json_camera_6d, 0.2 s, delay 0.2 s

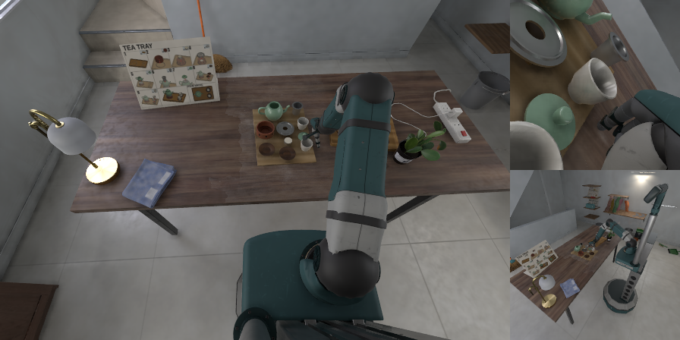R 292 -166 1049, 21 48 85, -8 -86 50, 71, tips 15 -12 123, 16 104 124, 6 44 75. Base. Head 0 60. Camera 848, 0 -50 -87
{"arm": {"position": [0.292, -0.166, 1.049], "rotation": [-0.974, 0.175, 0.144, -0.080, -0.862, 0.501], "gripper": 0.071, "thumb": [0.015, -0.012, 0.123], "index": [0.016, 0.104, 0.124], "middle": [0.006, 0.044, 0.075]}, "base": [0.000, 0.000, 0.000], "head": [0.002, 1.047]}

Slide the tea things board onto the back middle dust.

{"arm": {"position": [0.282, -0.161, 1.058], "rotation": [-0.977, 0.169, 0.133, -0.081, -0.862, 0.501], "gripper": 0.071, "thumb": [0.015, -0.012, 0.123], "index": [0.016, 0.106, 0.124], "middle": [0.006, 0.044, 0.075]}, "base": [0.000, 0.000, 0.000], "head": [0.002, 1.046]}
